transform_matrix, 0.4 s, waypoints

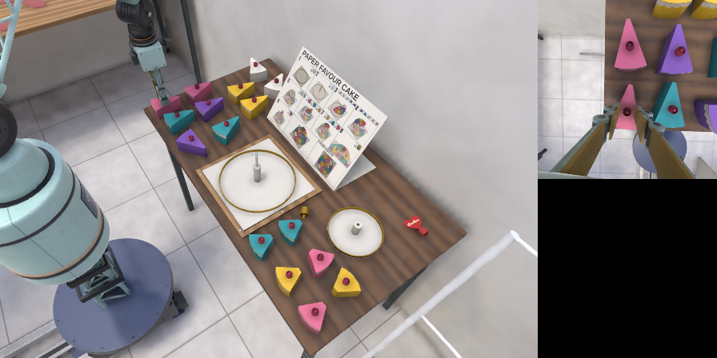R 517 311 76, 0 0 -100, -10 -99 0, 35. Base. Camera 265 -797 971, 33 49 -80, 83 -56 0
matrix: 0.995 -0.102 0.004 0.517 -0.102 -0.995 0.003 0.311 0.004 -0.003 -1.000 0.076; gripper: 0.035
base: 0.000 0.000 0.000

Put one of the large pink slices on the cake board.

matrix: 0.995 -0.102 0.005 0.517 -0.102 -0.995 0.003 0.311 0.005 -0.004 -1.000 0.076; gripper: 0.015
